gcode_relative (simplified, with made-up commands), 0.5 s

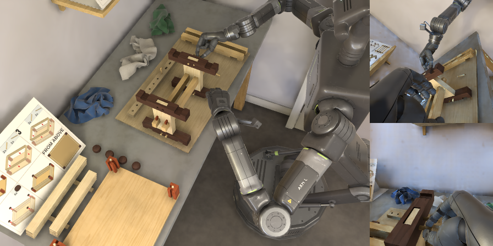R 520 -139 219, 37 60 -71, 93 -27 25, 0, tips 15 38 124, 16 56 125, 7 45 63, -10 43 56, -22 42 51. L 387 136 262, 24 -37 -90, -18 89 -42, 41, tips 15 -19 125, 21 -74 126, 5 -75 126, -13 -75 121, -27 -77 110. Base. Camera 295 849 1223, 17 -53 -83, -97 -25 -3

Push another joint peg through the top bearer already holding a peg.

T1 G91 G1 X1.5 Y5.9 Z0.0
T2 G91 G1 X0.0 Y0.0 Z0.0 A0.0 B0.0 C0.0 S40.5
